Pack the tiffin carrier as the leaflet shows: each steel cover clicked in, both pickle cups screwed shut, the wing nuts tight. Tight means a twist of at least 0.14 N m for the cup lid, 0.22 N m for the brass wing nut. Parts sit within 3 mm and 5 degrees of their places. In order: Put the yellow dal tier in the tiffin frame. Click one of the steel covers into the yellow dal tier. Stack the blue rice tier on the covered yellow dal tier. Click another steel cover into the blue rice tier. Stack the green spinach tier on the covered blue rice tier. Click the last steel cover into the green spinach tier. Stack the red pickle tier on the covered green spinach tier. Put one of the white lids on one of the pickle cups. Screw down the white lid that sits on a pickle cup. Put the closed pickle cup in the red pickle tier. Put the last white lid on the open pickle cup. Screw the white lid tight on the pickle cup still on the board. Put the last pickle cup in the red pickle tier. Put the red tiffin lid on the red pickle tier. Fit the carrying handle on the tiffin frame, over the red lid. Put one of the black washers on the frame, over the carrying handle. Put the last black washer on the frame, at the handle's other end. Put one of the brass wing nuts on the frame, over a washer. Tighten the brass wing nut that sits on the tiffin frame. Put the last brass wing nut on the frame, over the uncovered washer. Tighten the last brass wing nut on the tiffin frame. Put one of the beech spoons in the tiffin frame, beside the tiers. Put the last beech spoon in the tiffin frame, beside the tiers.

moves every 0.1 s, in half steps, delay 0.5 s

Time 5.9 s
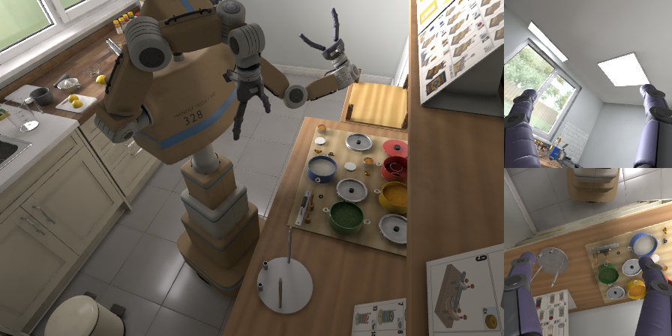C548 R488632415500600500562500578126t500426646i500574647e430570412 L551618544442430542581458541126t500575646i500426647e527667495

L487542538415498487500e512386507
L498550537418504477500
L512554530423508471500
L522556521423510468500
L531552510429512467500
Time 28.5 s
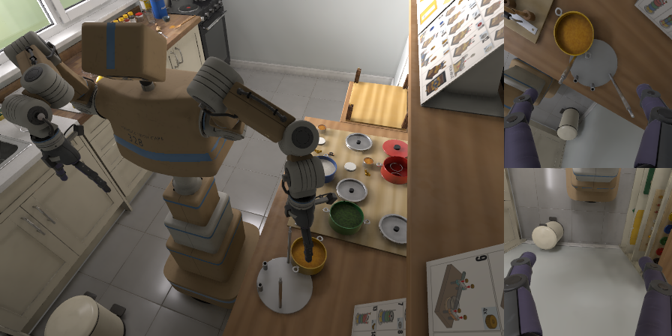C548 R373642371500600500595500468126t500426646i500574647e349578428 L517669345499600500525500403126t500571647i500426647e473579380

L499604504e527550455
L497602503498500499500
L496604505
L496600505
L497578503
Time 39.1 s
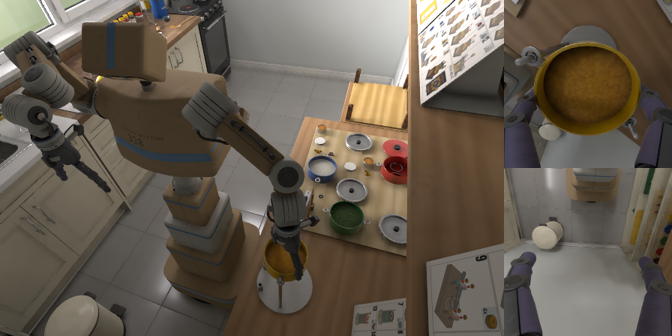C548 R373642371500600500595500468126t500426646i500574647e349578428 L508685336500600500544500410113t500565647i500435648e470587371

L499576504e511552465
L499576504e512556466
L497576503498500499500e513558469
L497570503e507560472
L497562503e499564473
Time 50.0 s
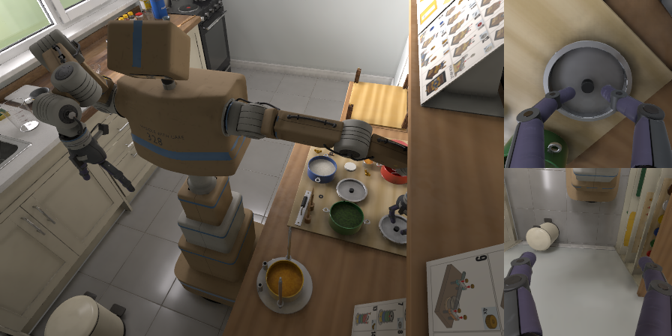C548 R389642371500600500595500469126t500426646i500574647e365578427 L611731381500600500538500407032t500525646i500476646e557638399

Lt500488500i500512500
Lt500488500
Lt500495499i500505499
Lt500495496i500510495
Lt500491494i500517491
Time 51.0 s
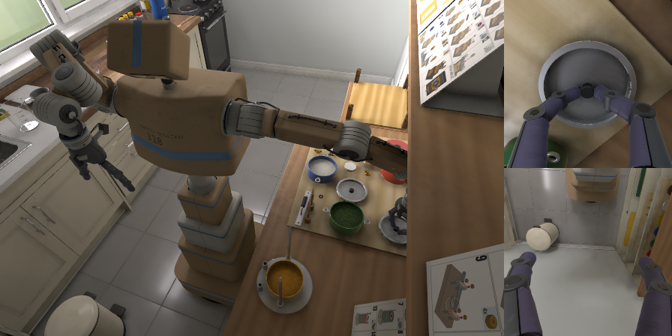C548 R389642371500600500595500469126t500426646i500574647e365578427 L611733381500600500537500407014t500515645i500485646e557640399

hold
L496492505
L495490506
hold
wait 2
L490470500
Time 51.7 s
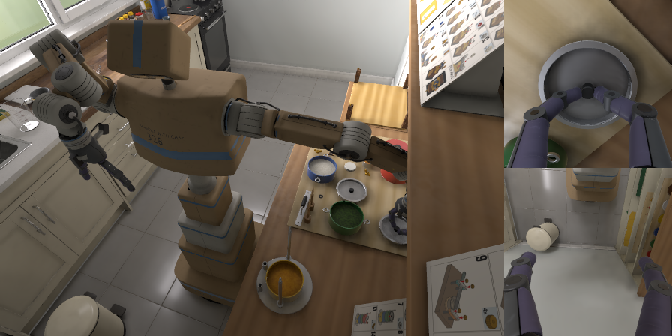C548 R389642371500600500595500469126t500426646i500574647e365578427 L611733381500600500537500407012t500515645i500486645e557640399

L478446492
L450434479
L423438465500502500500
L407450455
L401466450
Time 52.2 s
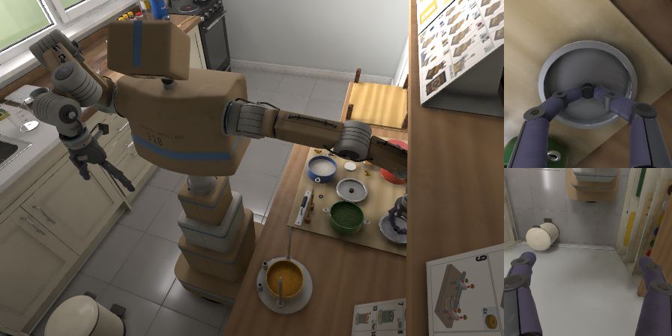C548 R389642371500600500595500469126t500426646i500574647e365578427 L611733381500600500537500407012t500515645i500486645e557639399

L398478450500502503500
L398486450
L398486450
L398478450502502501500
L412458456e431454477
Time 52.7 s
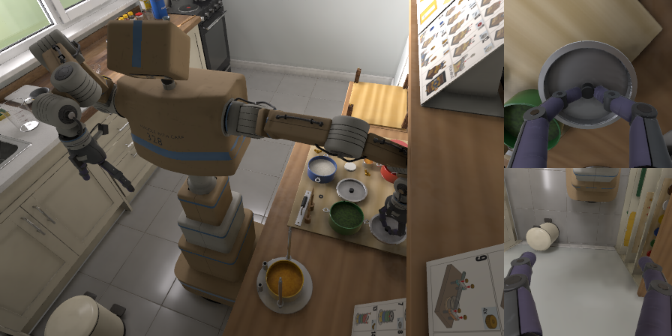C548 R389642371500600500595500469126t500426646i500574647e365578427 L595719373501600500536499407012t500515645i500486645e546621383

L424434464500502503500e434444492
L440412472499502502500e439440505
L452400479e443438516
L460396483502502501500e451440525
L461394481
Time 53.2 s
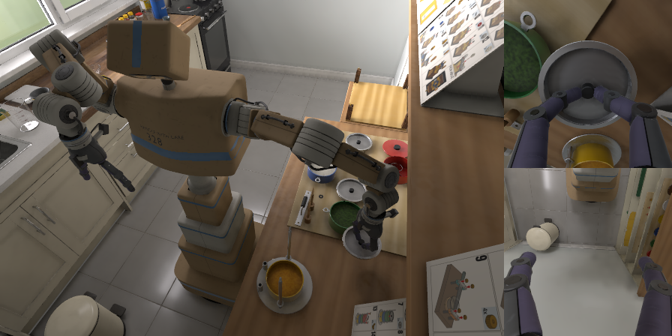C548 R389642371500600500595500469126t500426646i500574647e365578427 L568714359501600500534500406012t500515645i500486645e525610367

L458394479502502501500
L454398478
L437416469499502502500
L422440462
L410466455502502501500
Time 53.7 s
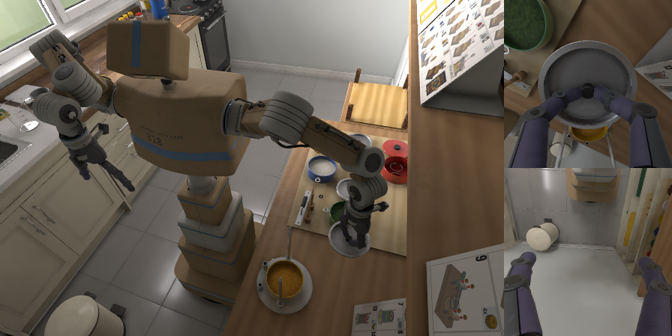C548 R389642371500600500595500469126t500426646i500574647e365578427 L554691351501600500533499406012t500515645i500486645e508593369

L409486454
L424496461
L445498473499502502500
L469496487
hold
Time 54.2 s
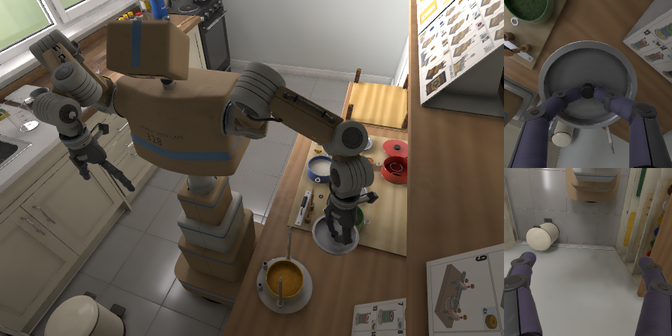C548 R389642371500600500595500469126t500426646i500574647e366578427 L538670342501600499532499405012t500515645i500486645e494582377

hold
hold
hold
hold
L500498503
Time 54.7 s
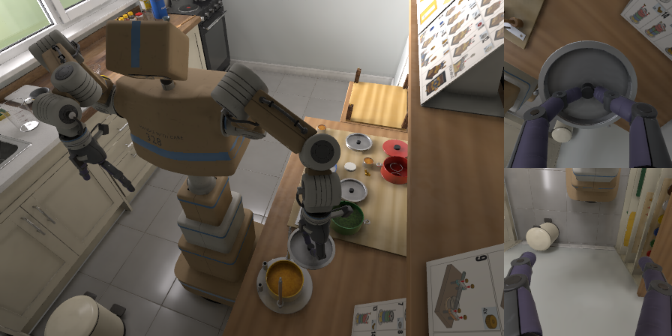C548 R389642371500600500595500469126t500426646i500574647e366578427 L523670334500600500531500405012t500515645i500486645e485581377

L500500503
hold
hold
hold
B501496500
B503484500
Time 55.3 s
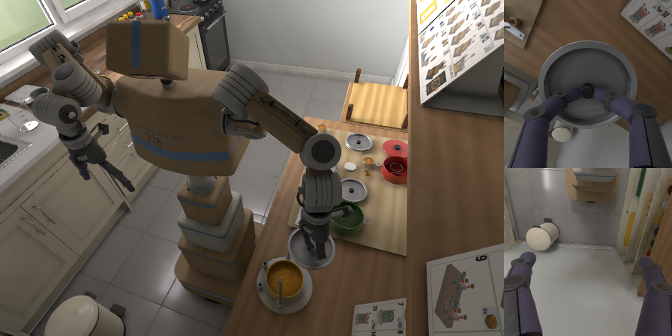C548 R389642371500600500595500469126t500426646i500574647e366578427 L523670334500600500530500405012t500515645i500486645e485581377

B506470500
B508464500
B507466500
B504480500
hold
hold
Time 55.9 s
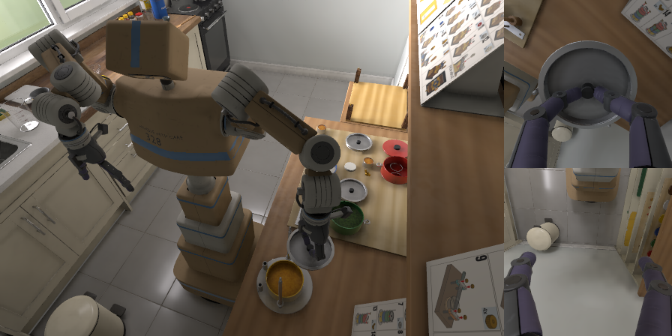C548 R388642371499600500595501469126t500426646i500574647e362578428 L522671334499600500531500405012t500515645i500486645e482582377

hold
hold
hold
hold
hold
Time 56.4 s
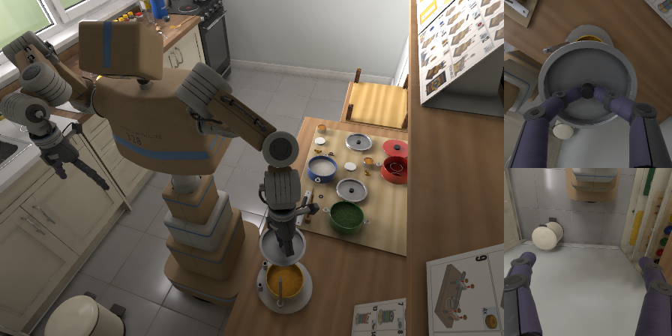C548 R372642373500600500595500469126t500426646i500574647e350578429 L506669336501600500530500405012t500515645i500486645e470582379

hold
hold
hold
L495522503
L493554502
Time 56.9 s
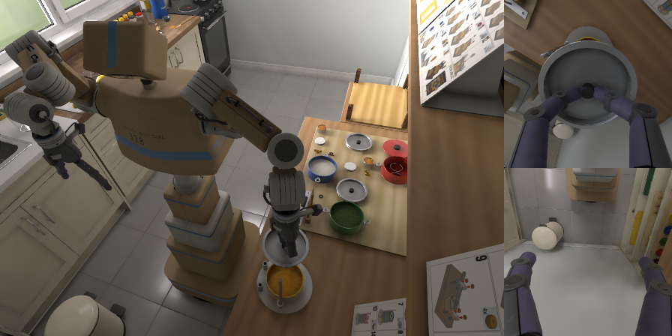C548 R373642373500600500595500468126t500426646i500574647e349578429 L507670336500600500530500405012t500515645i500486645e469582379

L497582500
L499600502
L499608504
L499608504
L499608504
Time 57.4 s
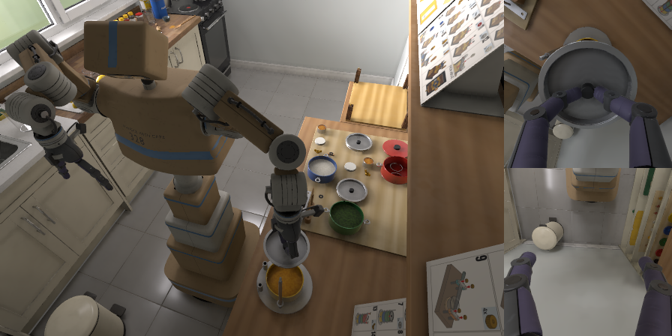C548 R373642373500600500595500469126t500426646i500574647e350578429 L507672336500600500530500405012t500515645i500486645e469583378

L497602503e517566460
L497578503
L497554503
L497538503
L497528503
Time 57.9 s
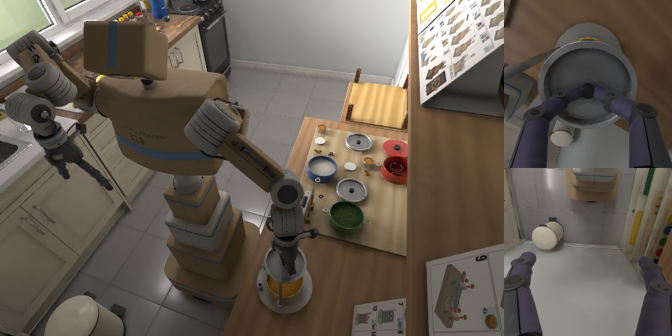C548 R373642373500600500595500469126t500426646i500574647e350578429 L507699336500600501531501405012t500515645i500486645e470596365

L500512503
L500500503
hold
hold
hold
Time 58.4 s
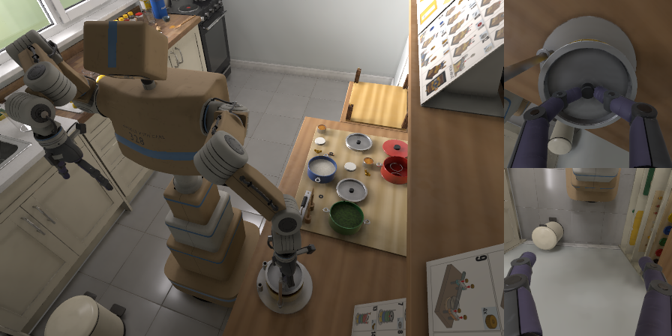C548 R373642373500600500595500469126t500426646i500574647e349578429 L507719336500600500531500405012t500515645i500486645e473610358

hold
L499500502
L499504502
L499506504
L499504504
L499506504
L499506502
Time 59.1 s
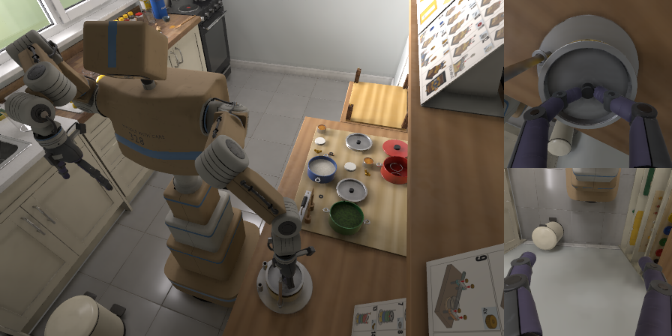C548 R373642373500600500595500469126t500426646i500574647e350578429 L507721336500600500530500405012t500515645i500486645e473611357

L499506502
L497506503
L499506504e492520494
L500504503e488524493
L497504503e497518495
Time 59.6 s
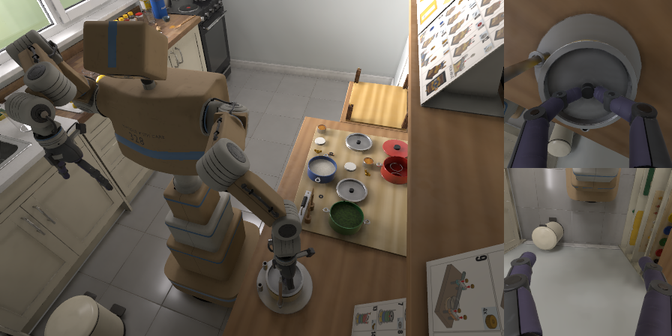C548 R373642373500600500595500469126t500426646i500574647e350578429 L507724336500600500531500405012t500515645i500486645e473613357

L497506503
L499508502
L499510502
L497514503
L497516503
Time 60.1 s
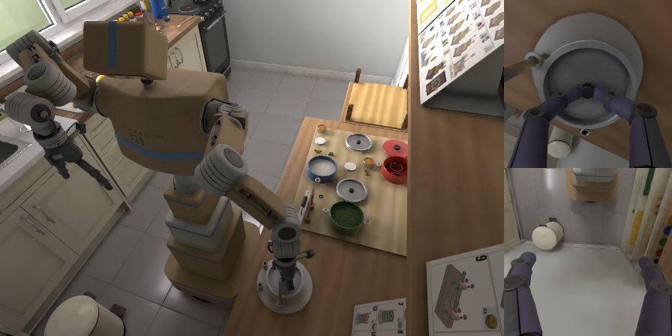C548 R373642373500600500595500469126t500426646i500574647e350578429 L507726336500600500531500405012t500514644i500486645e472616356

L499518504
L497518503
L499498502500500500500
hold
hold
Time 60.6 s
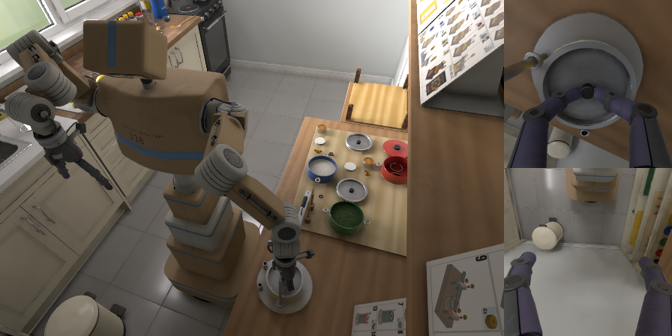C548 R373642373500600500595500469126t500426646i500574647e350578429 L507726336500600500531499405012t500514644i500485645e472617355

hold
hold
hold
L499496502
hold
hold
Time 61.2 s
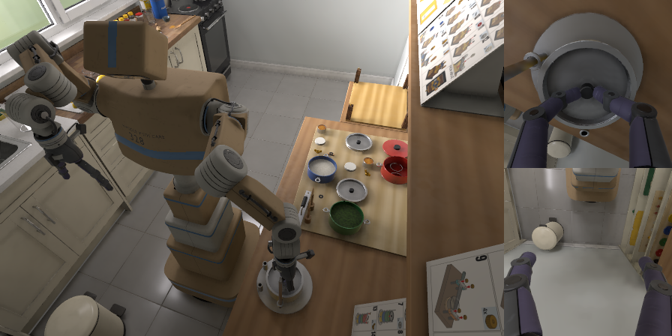C548 R374642373500600500595500469126t500426646i500574647e350578429 L507726336500600500531500405012t500514644i500485645e472617356

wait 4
Lt500489496i500518493
Lt500490496
Lt500495498i500509497
Lt500501500i500500499
Lt500503500i500498500
Lt500504500i500496500
hold
hold
Lt500501500i500498500
hold
L499482504i500498500
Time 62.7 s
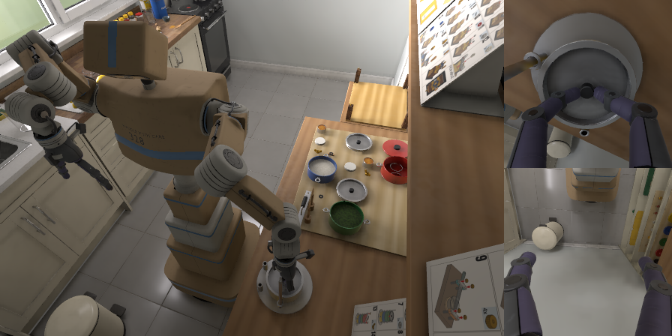C548 R373642373500600500595500469126t500426646i500574647e350578429 L507726336500600500530500405016t500515645i500483645e472617356

L498462506i500499500
L498436506t500502501i500499501
L497414503t500503501i500498501
L497400503t500504501
L499398504
L500398503i500499501
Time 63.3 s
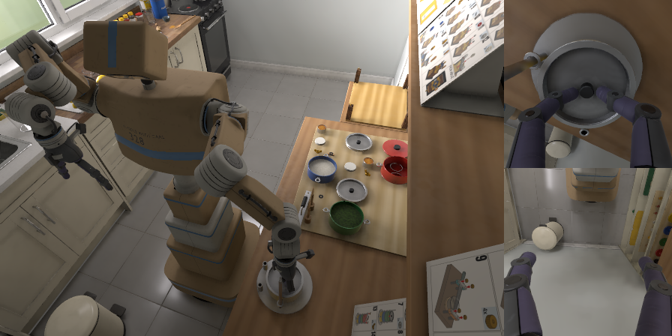C548 R373642373500600500595500469126t500426646i500574647e350578429 L507725335500600499530499405022t500519645i500480645e471616356

L500396503
L499398502t500501500e504446539
L497398503e507448542
L499416504e509462533
L500434503
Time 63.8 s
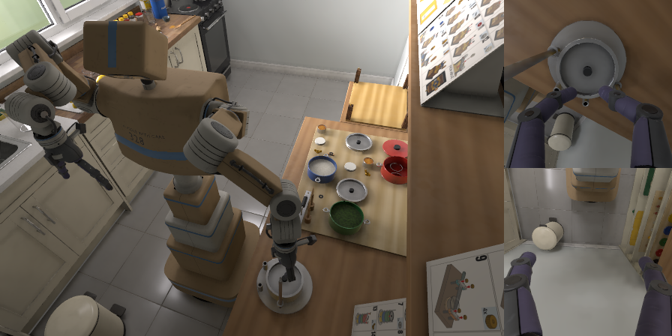C548 R373642373500600500595500469126t500426646i500574647e350578429 L507703336500600499530499405027t500522646i500478646e468601363

L499460502
hold
hold
hold
hold
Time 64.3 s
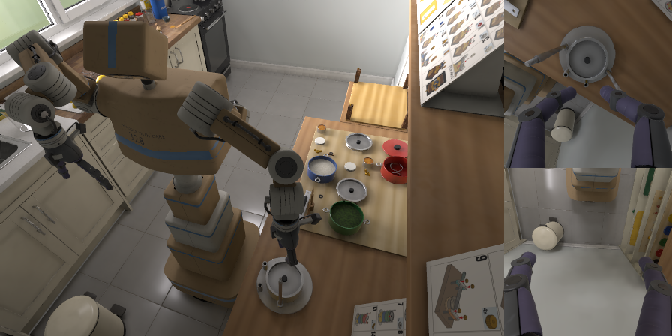C548 R373642373500600500595500469126t500426646i500574647e350578429 L507678336500600499531499405029t500523646i500477647e467587374

L508490522t500507501i500493500
L517484542500498500500t500519501i500481500
L531486567t500530500i500470500
L540492584t500536500i500463500
L546496592502498501500t500535499i500467500
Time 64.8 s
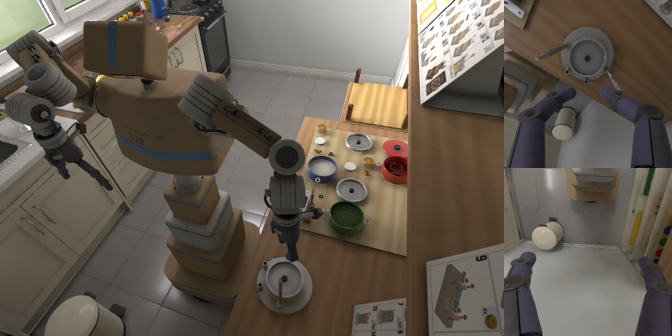C548 R373642373500600500595500469126t500426646i500574647e350578429 L507673336500600500530500405030t500523646i500477647e467585375

L546498595t500522500i500475499
L546498595501498498500t500510499e520490511
L546500595501498498500t500503499
L543514592
L541532588503498500500t500501500
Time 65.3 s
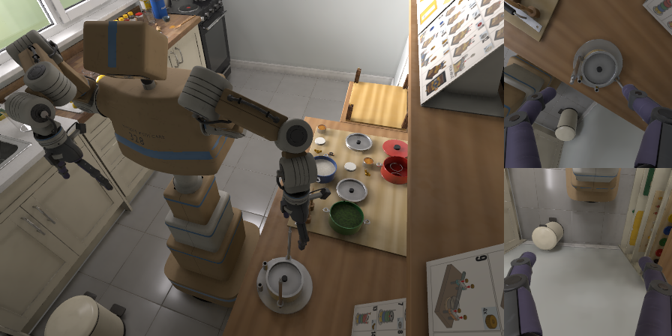C548 R373642373500600500595500469126t500426646i500574647e350578429 L515671351500600499532499405097t500558647i500445648e467582378

L537552574503496500500
L532568565
L528578557501498498500e569534479
L522576552500498497500
L515560541500498497500
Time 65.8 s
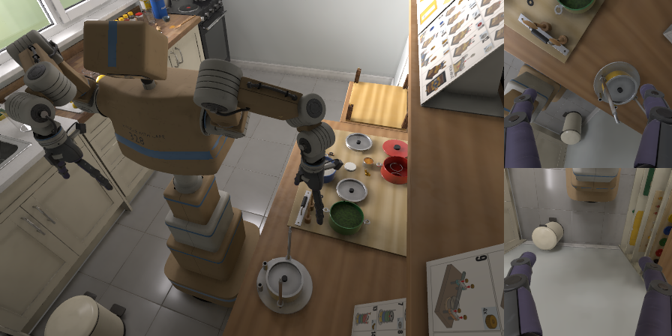C548 R373642373500600500595500469126t500426646i500574647e350578429 L527674375499600499533499406126t500575646i500426647e474580381

L512540530
L504520517
hold
hold
hold
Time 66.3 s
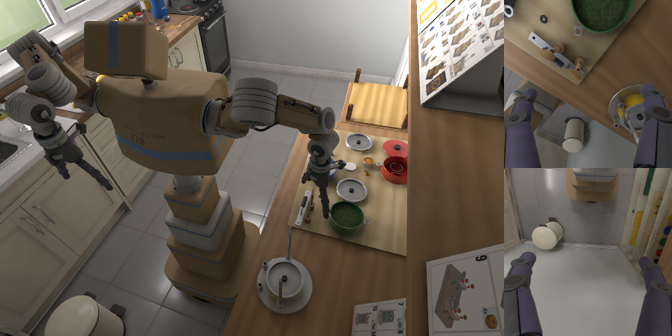C548 R374642373500600500595500469126t500426646i500574647e350578429 L535693390499600500535500407126t500575646i500426647e492587376

B497500500
B488500500
B476500500
B464500499
B453500499
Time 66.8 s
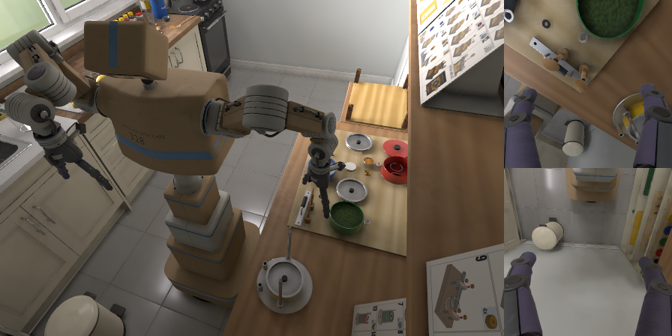C548 R373642373500600500595500469126t500426646i500574647e350578429 L536697392500600500536500407126t500575646i500426647e497591375

B445500499
B438499499
B436499500
B434500500
B437500499
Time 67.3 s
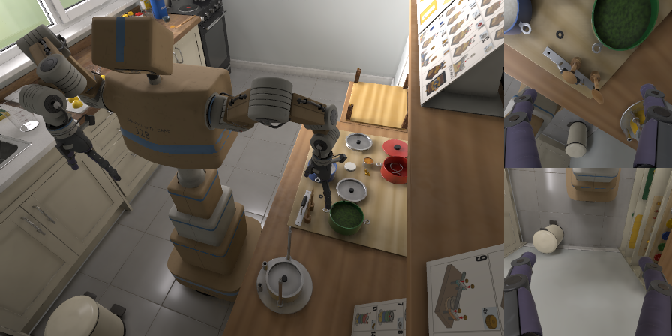C548 R377642384500600500595500469126t500426646i500574647e352577439 L540697403500600500535500406126t500575646i500426647e501591384

B443500499
B450500499
B461500500
B474500500
B487500500
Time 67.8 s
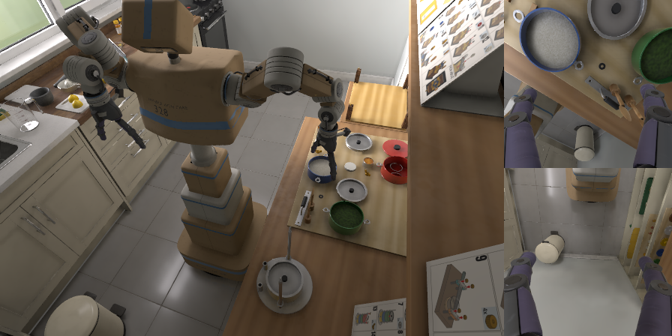C548 R387642416500600500595500468126t500426646i500574647e362578469 L550697434500600500535500406126t500575646i500426647e510591414

hold
hold
hold
hold
L501496508
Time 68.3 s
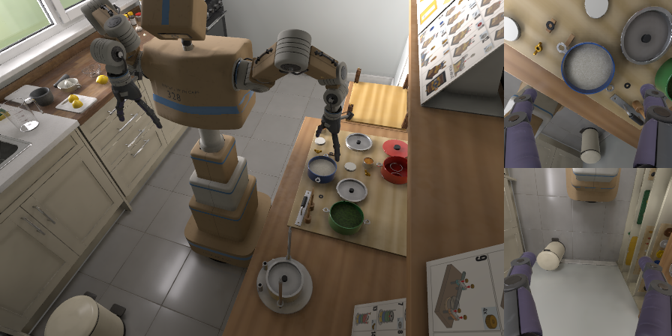C548 R394642436500600500595500468126t500426646i500574647e370578491 L557697454500600500535500406126t500575646i500426647e517591436

hold
hold
L499516502
L499536502
L499556502
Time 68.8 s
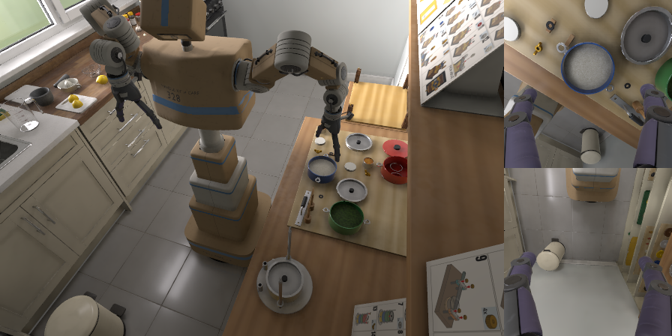C548 R393642435500600500595500468126t500426646i500574647e370578492 L557697454500600500535500406126t500575646i500426647e517591437

L499564502500498500500
L499556502
L497540503
L497516503
hold
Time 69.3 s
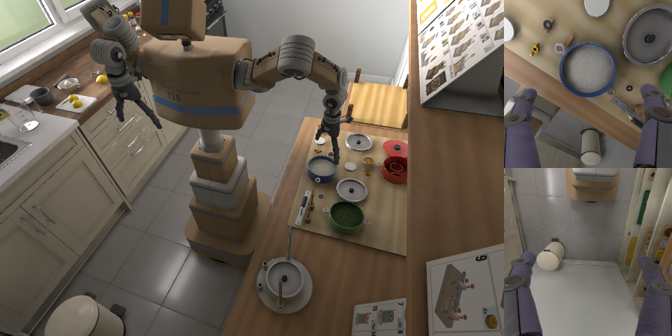C548 R393642435500600500595500468126t500426646i500574647e370578491 L557703453500600500535500406126t500575646i500426647e520594436

hold
hold
R499498504 L493516502500506500500
L489536501500512500500
L492546501
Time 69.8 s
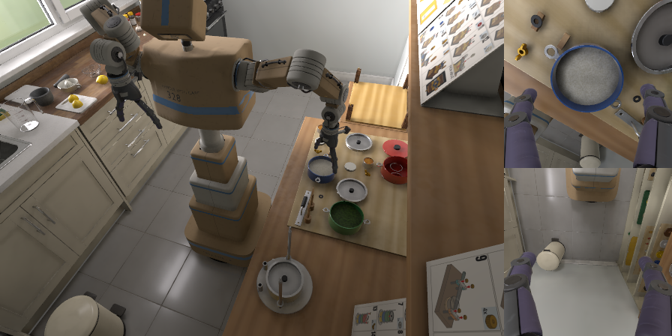C548 R393642435500600500595500468126t500426646i500574647e370578492 L557714453500600500536500407126t500575646i500426647e526602433

L497546503498504499500
L497542503
L497530503e519522502
L499514502
L499502502
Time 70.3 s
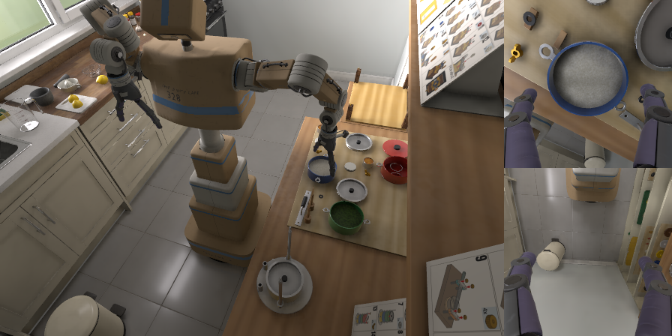C548 R393642435500600500595500468126t500426646i500574647e370578492 L555719453500600500531500405126t500575646i500426647e528605432

hold
Lt500494500i500506500
Lt500488500i500512500
hold
Lt500496501i500501501
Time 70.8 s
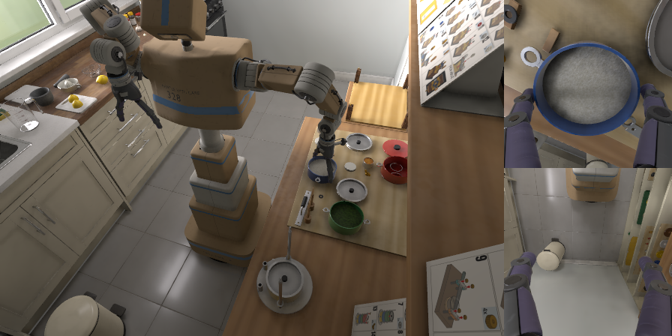C548 R393642435500600500595500468126t500426646i500574647e370578492 L555728453500600500530500405126t500575646i500426647e533612432

Lt500494503i500513504
Lt500483504i500530505
Lt500476504i500542503
Li500540503
Lt500474502i500542501
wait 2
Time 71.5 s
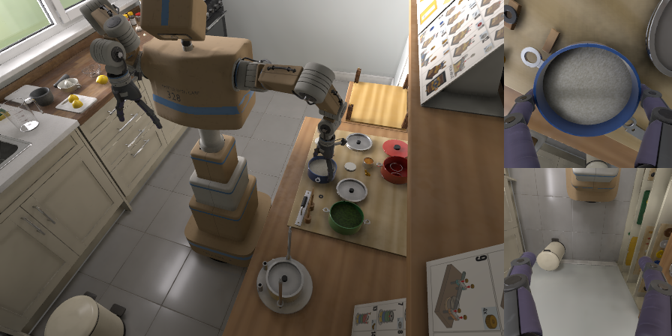C548 R393642435500600500595500468126t500426646i500574647e370578492 L555728453500600500530500405117t500566647i500433647e533612432

L497472503
L497444500500498500500
L489420485500496500500
L478408467500496500500
L472402452500496500500
L469408449500496500500e417438512
L470410445500494500500e419442519
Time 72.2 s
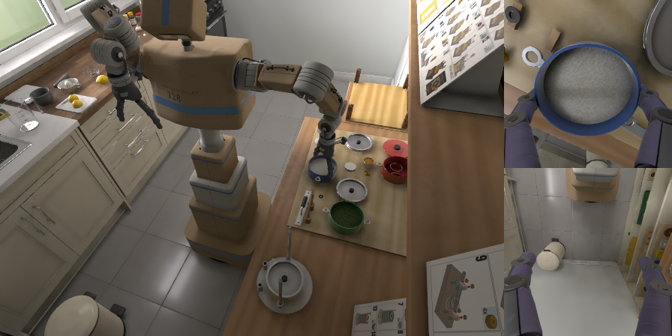C548 R394642435500600500595500468126t500426646i500574647e370578492 L555725453500600500531500405114t500565647i500435648e532611432

L470412445500494500500
L465418438499496502500
L462424433499496502500
L460432429500496500500
L460438426500496500500
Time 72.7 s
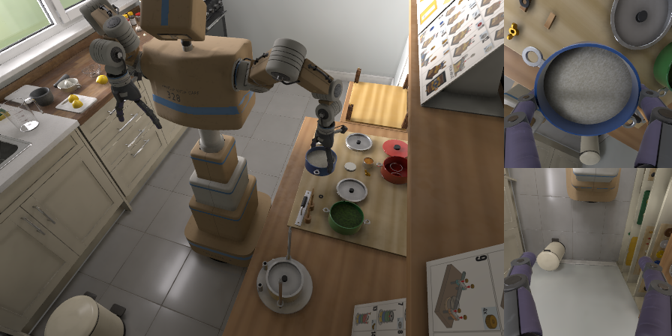C548 R393642435500600500595500468126t500426646i500574647e370578492 L549702442500600500534500406114t500565647i500435648e513594432

L458438422499496502500e474484520
L458438422499496502500e485484521
L459440427499496502500e496486517
L459440427499496502500e503488513
L467450442497496500500e509492508
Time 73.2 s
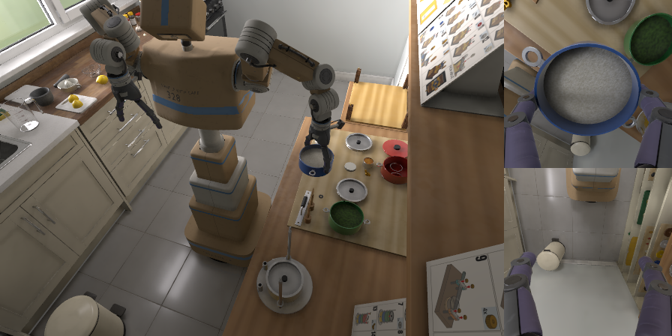C548 R393642435500600500595500468126t500426646i500574647e370578492 L540683424501600500539500408114t500565647i500435648e493584438

L478464461e512496505
L487480481499498502500e510500500
Le507502498
hold
L499494504
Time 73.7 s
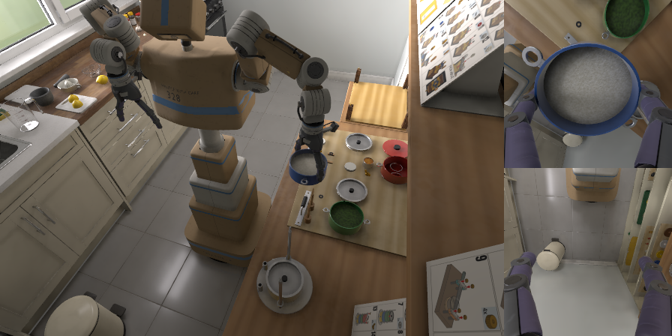C548 R393642435500600500595500468126t500426646i500574647e370578492 L529668403500600500542500409114t500565647i500435648e488580443

hold
B503500500
B508500500
B515500500
B522501500
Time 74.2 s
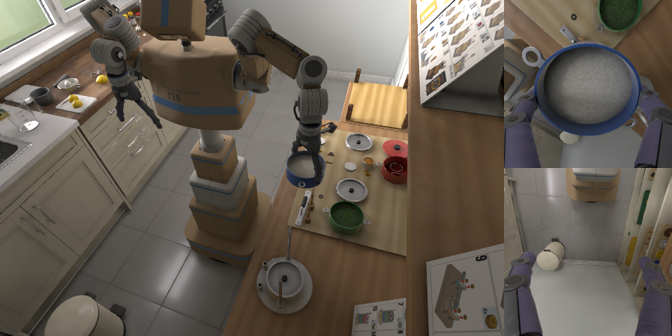C548 R394642435500600500595500468126t500426646i500574647e370578492 L527665399500600500544500410114t500565647i500435648e489579443

B527501500
B532501501
Lt500474502i500540500 B537501501
B540500500
B543500500
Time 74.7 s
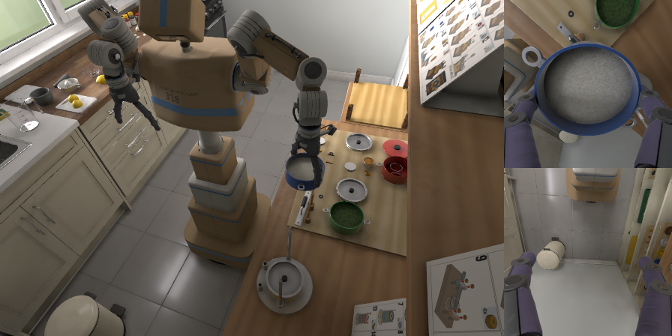C548 R392642432500600500595500468126t500426646i500574647e369578488 L526665395500600500544500410114t500565647i500435648e489580440

B545501500
B546501500
B546501501
B544501501
B542501500
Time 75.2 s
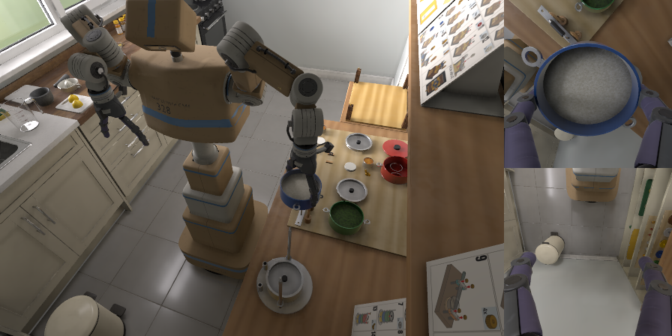C548 R387642413500600500595500468126t500426646i500574647e364578472 L521665377500600500544500410113t500565647i500435648e483580424

L498494506 B539501500
B535501500
B531501500
B526500500
B519500500
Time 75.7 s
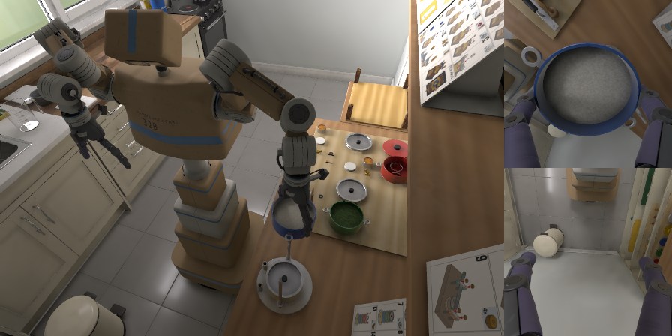C548 R380642390500600500595500468126t500426646i500574647e357578449 L514665354500600500544500410113t500565647i500435647e476579401

B514500500
B507500500
hold
hold
hold
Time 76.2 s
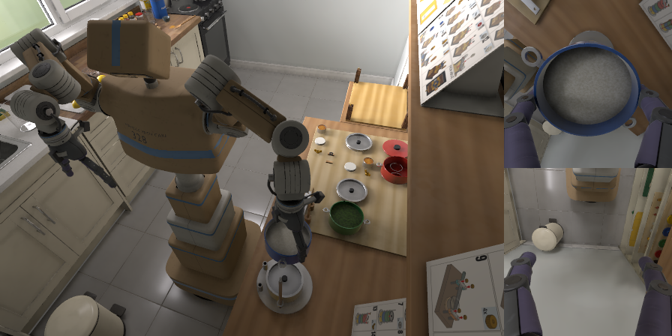C548 R375642374500600500595500468126t500426646i500574647e351578432 L509666338500600500544500410113t500565647i500435647e471579384

hold
L497498500
L497518500
L497540500
L497546500
